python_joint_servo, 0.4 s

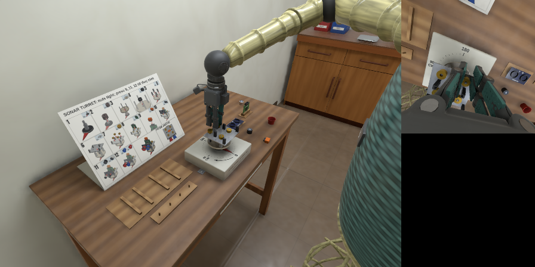R joints 92 53 69 116 82 72 61, 643 -226 143, 0 0 -100, 5 -100 0, 18. Torso joints 839. Base. Camera 238 427 648, 47 -65 -59, -81 -58 0
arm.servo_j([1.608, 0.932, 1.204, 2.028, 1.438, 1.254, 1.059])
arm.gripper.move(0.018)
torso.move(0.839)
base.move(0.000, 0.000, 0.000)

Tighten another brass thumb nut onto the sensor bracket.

arm.servo_j([1.610, 0.933, 1.204, 2.024, 1.445, 1.261, 1.204])
arm.gripper.move(0.000)
